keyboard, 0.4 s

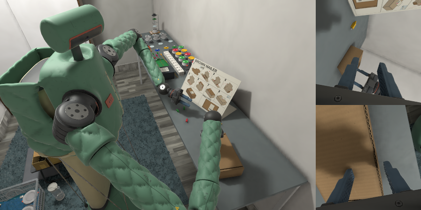R 249 903 688, 8 100 1, -99 8 -15, 56. L 165 865 1016, 80 18 -57, 23 -97 3, 36. Base. Camera 989, -4 65 76, 100 5 0

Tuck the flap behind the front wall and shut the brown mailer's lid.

R> d1 r10 s1 j2 x1 L> a38 r3 w86 i1 q1 l2
